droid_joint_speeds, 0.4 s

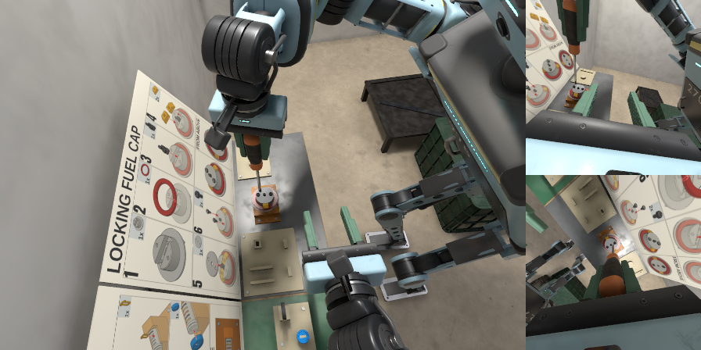R joints 148 5 -92 63 -69 101 -12, 568 -9 217, 0 0 -100, 95 -32 0, 29. L joints 82 54 -36 118 -54 57 -45, 460 118 171, -1 -97 -25, -100 1 1, 54. Torso joints 290. Base. Camera 558 311 649, 0 -53 -85, -99 11 -7

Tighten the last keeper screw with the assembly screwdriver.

[-0.04, -0.04, 0.03, -0.10, -0.05, 0.03, -0.43, 1.00, 0.00, 0.00, 0.00, 0.00, 0.00, 0.00, 0.00, 0.51, 0.000, 0.000, 0.000, 0.000]
